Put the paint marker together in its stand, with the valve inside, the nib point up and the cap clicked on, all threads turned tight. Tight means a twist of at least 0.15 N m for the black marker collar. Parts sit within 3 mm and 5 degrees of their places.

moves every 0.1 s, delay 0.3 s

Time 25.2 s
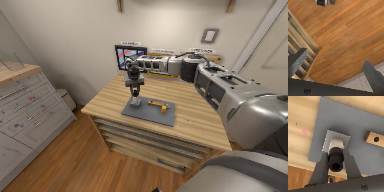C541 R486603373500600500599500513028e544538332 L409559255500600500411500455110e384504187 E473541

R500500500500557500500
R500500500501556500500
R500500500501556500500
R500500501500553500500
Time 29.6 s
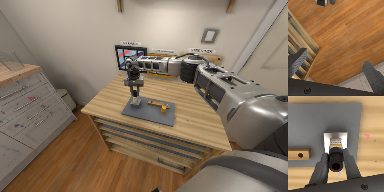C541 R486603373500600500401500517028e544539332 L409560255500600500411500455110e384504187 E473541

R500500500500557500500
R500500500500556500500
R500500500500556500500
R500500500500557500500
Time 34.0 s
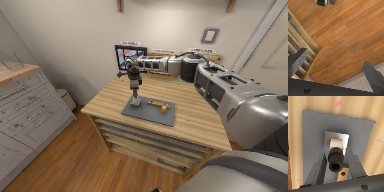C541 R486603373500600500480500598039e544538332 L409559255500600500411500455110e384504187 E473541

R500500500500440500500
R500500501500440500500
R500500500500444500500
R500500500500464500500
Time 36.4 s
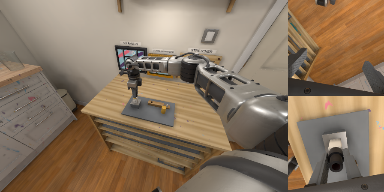C541 R486604373500600500532500595028e544538332 L409560255500600500411500455110e384504187 E473541

R500500500500556500500
R499500500500556500500
R499500500500555500500
R500500500500555501500
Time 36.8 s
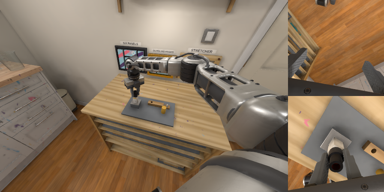C541 R486604373500600500591500542028e544538332 L409560255500600500411500455110e384504187 E473541

R500500500500556501500
R499500500500556500500e499496500
R499500501500555500500
R500500501501556500500
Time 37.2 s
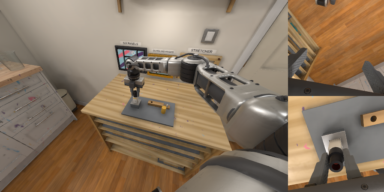C541 R486604373500600500592500462028e544539332 L409560255500600500411500455110e384504187 E473541

R500500500500556500500
R500500500500553500500
R500500500500534500500
R500500501500514500500
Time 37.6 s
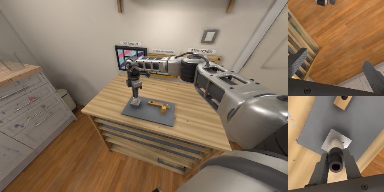C541 R486604373500600500537500407029e544538332 L409560255500600500411500455110e384504187 E473541

hold
hold
R500500500500500500510
hold
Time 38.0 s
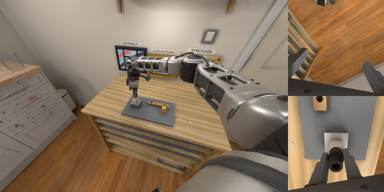C541 R486604373500600500497500400028e544538332 L409560255500600500411500455110e384504187 E473541

hold
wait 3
R501487500
R503475500
R514478499
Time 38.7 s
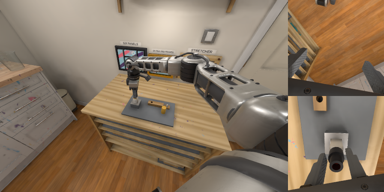C541 R486604373500600500496500400038e544538332 L409560255500600500411500455110e384504187 E473541

R527491497
R540504496500499500500
R547511495
R551515494
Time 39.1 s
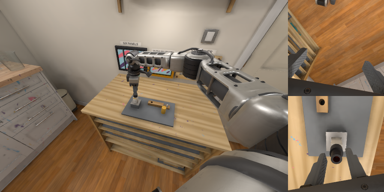C541 R488597373500600500496500400038e547534332 L409560255500600500411500455110e384504187 E473541

R552515494500499500500
R552515495
R551515495
R550516494
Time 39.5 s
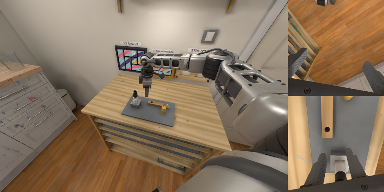C541 R507600371500600500497500400038e566535330 L409560255500600500411500455110e384504187 E473541

R547517494500499499500
R535517496
R522515498
R510508500
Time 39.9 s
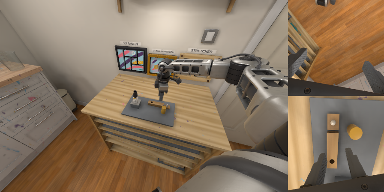C541 R529607369500600501498500400038e584537323 L409560255500600500411500455110e384504187 E473541

hold
hold
R499500500
R499501500
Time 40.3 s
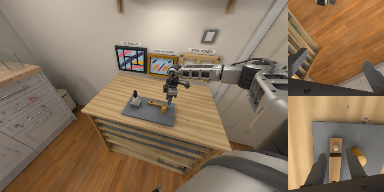C541 R540613367500600500499500400038e590538319 L409560255500600500411500455110e384504187 E473541

R499507500
R499514500499500500500
R500518500
R500519499e495504503
R500516500e498502501
R499511500e498502501
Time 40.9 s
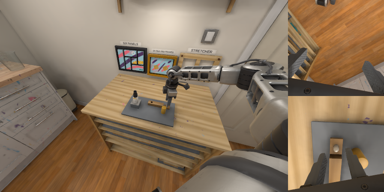C541 R540616368500600500499500400038e589539320 L409560255500600500411500455110e384504187 E473541

R500505500
R500502500
hold
hold
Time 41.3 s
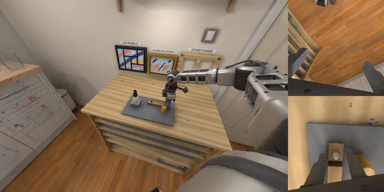C541 R540621367500600500499500400038e588540321 L409559255500600500411500455110e384503187 E473541

R500500500500500500470
hold
hold
hold
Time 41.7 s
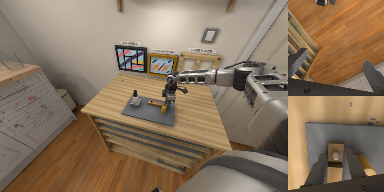C541 R540622367500600500499500400038e587540321 L409559255500600500411500455110e384504187 E473541

R500497500
R500484500500500500496
R498469500
R486461501500499500500
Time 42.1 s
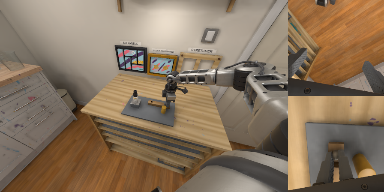C541 R540622367500600500499500400011e587540321 L409559255500600500411500455110e384504187 E473541

R472460503
R460467504500499500500
R454473506500499500500
R451477506500499500500
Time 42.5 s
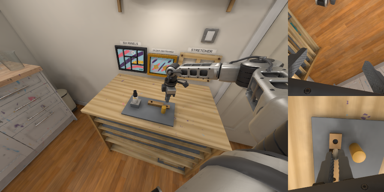C541 R536609368500600500500500400011e588537320 L409559255500600500411500455110e384504187 E473541

R449477505
R450477505500499500500e457490513
R450477506e456487510
R451479505500498501500e454489508
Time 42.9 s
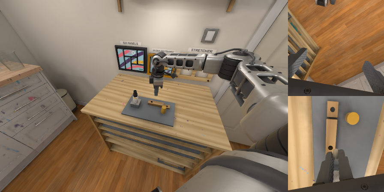C541 R519599370500600500501500400011e576534327 L409559255500600500411500455110e384504187 E473541

R453482505e456493504
R464489504501499500500e464499502
R476497502e476499500
R489502501e488501500
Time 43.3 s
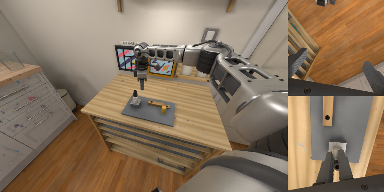C541 R495588372500600500503500400011e557529332 L409559255500600500411500455110e384503187 E473541

hold
hold
hold
hold
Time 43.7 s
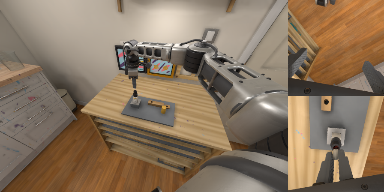C541 R486587373500600500504500400011e545529332 L409559255500600500411500455110e384504187 E473541

hold
R500501500
R500503500
R499505500
R499505500
R499505501
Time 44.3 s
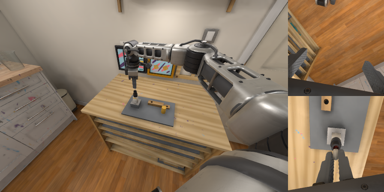C541 R486587373500600500504500400011e545529332 L409560255500600500411500455110e384504187 E473541

R500505501
R500505500
R500505499
R500506500
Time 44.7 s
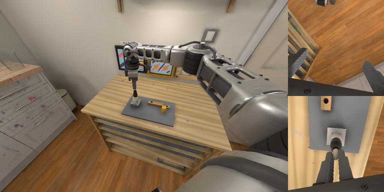C541 R485589373500600500504500400011e545530332 L409560255500600500411500455110e384504187 E473541

R501506500
R500505500
R500504500
R500505500
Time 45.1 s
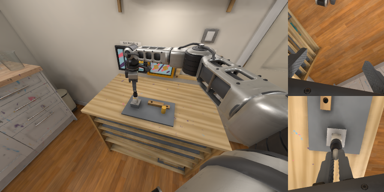C541 R485592373500600500504500400011e545531332 L409560255500600500411500455110e384504187 E473541

R500505500
R500504500
hold
hold
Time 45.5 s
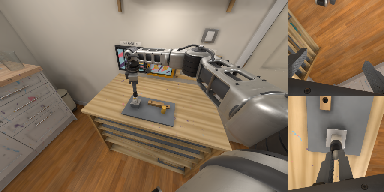C541 R486594373500600500504500400011e545532332 L409560255500600500411500455110e384504187 E473541

R500500500499500500537
hold
R500500500500500500500
hold
R500499500
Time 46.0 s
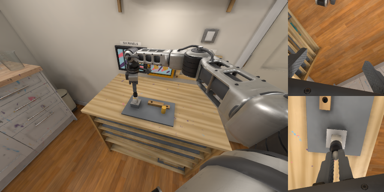C541 R486594373500600500504500400012e544533332 L409560255500600500411500455110e384504187 E473541

R501491500
R504484498
R514490495
R525502491
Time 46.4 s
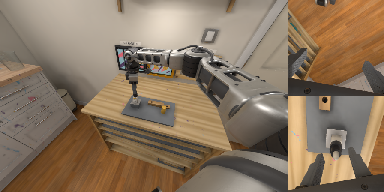C541 R486594373500600500504500400048e544533332 L409560255500600500411500455110e384504187 E473541

R536513487
R541518485
R543520484
R544520484
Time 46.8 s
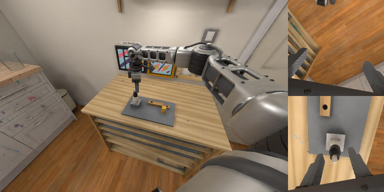C541 R491591371500600500504500400048e552531332 L409560255500600500411500455110e384504187 E473541

R544521484
R543521484
R542521484
R539521486
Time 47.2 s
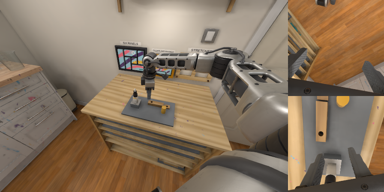C541 R510599364500600500504500400048e572534328 L409560255500600500411500455110e384504187 E473541

R529519490
R517516494
R507509497
hold
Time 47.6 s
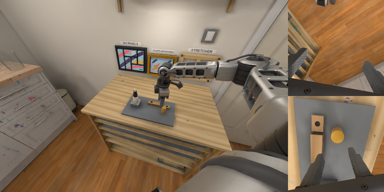C541 R527608358500600500504500400048e587536321 L409560255500600500411500455110e384504187 E473541

hold
R500508501
R500516501
R500518501
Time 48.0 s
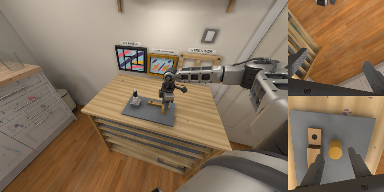C541 R532612356500600500504500400048e591538319 L409560255500600500411500455110e384504187 E473541

R499514501e497501502
R500508500
hold
hold
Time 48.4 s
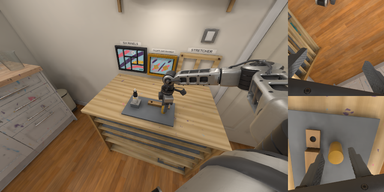C541 R532618356500600500504500400048e590539319 L409560255500600500411500455110e384504187 E473541

hold
R500500500500500500460
R500500500500500500460
R500500500500500500467
hold
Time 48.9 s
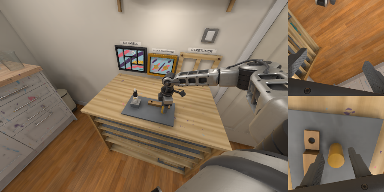C541 R532619356500600500504500400048e589539320 L409559255500600500411500455110e384504187 E473541

R499492500
R496479501
R487469505
R474467510
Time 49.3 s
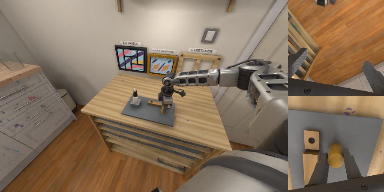C541 R532619356500600500504500400028e589539320 L409559255500600500411500455110e384504187 E473541

R463466514
R459466515
R459465514
R460465514
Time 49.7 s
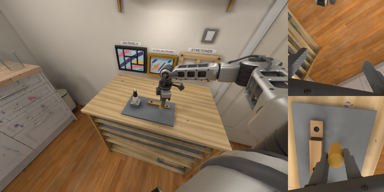C541 R526608359500600500504500400028e586536322 L409559255500600500411500455110e384504187 E473541

R459465515
R459466515
R460469514
R462473514
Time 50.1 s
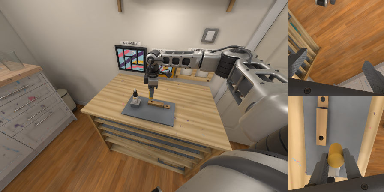C541 R509593365500600500504500400028e571532329 L409559255500600500411500455110e384503187 E473541

R469484512
R480499507
R490507504
hold
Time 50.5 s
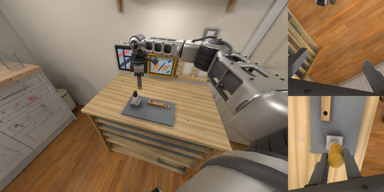C541 R491579371500600499504499400028e552526332 L409559255500600500411500455110e384503187 E473541

hold
R500500500
hold
R500505500
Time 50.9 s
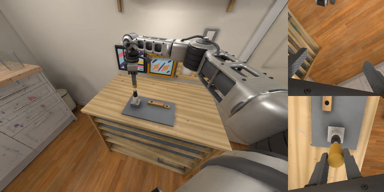C541 R486580373500600500504500400028e545527332 L409559255500600500411500455110e384503187 E473541

R500513500
R500517500
R500515500
R500513500
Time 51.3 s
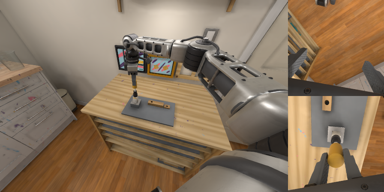C541 R486581373500600500504500400028e545527332 L409559255500600500411500455110e384504187 E473541

R500510500
R500507500
hold
hold
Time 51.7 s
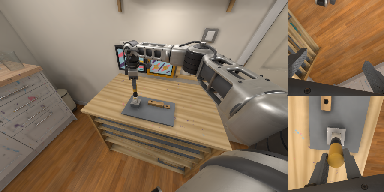C541 R486587373500600500504500400028e545530332 L409559255500600500411500455110e384504187 E473541

hold
R500505500
R500510500e499501500
R500513500
R499512500
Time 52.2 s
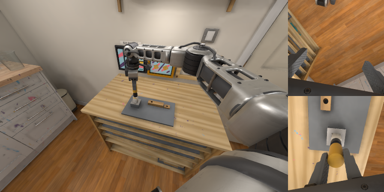C541 R486589373500600500504500400028e545531332 L409559255500600500411500455110e384504187 E473541

R500512500
R500515500
R500516500
R500514500
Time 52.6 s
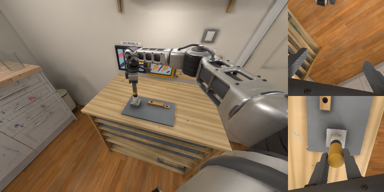C540 R485593373500600500503500400028e544532332 L409560255500600500411500455110e384504188 E473541

R501508500
R501502500
R500500500
hold
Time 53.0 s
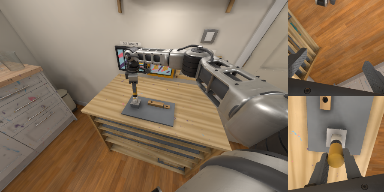C540 R485593374499600501504501400028e544533333 L409560255500600500411500455110e383504188 E473541

hold
hold
R500500500500500499532
hold
R500500500
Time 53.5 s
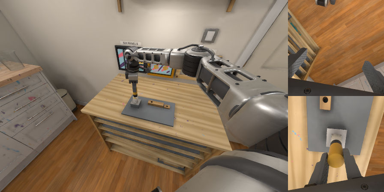C541 R485593373500600500504500400028e545532332 L409559255500600500411500455110e384504187 E473541

hold
R500497499
R500483500
R501468499
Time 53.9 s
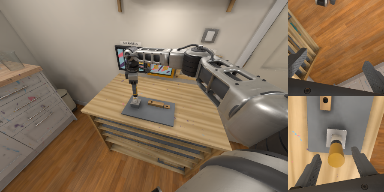C541 R486593373500600500504500400060e544532332 L409559255500600500411500455110e384504187 E473541

R505462490
R511465480
R518475468
R522486459
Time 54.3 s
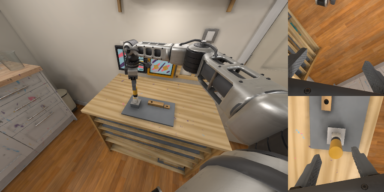C541 R486584373500600500504500400060e545529332 L409559255500600500411500455110e384504187 E473541

R520493463
R514496474
R507499487499500500500
R502500496
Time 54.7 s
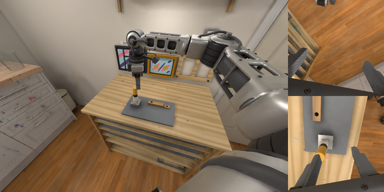C541 R493575358500600501504501400060e558524331 L409559255500600500411500455110e384504187 E473541

hold
R500500500
hold
hold
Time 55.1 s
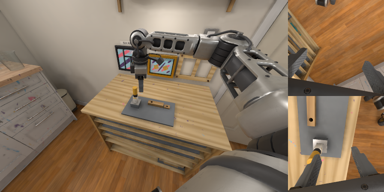C541 R496574353500600500504500400060e564523330 L409559255500600500411500455110e384504187 E473541

hold
hold
hold
hold
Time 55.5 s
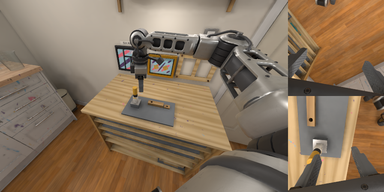C541 R496574353500600500504500400060e564523330 L409559255500600500411500455110e384504187 E473541

hold
hold
hold
hold
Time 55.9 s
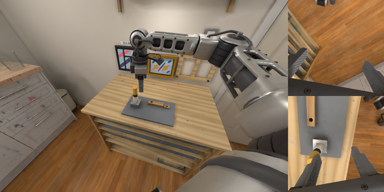C541 R496574353500600500504500400060e564523330 L409559255500600500411500455110e384504187 E473541

done
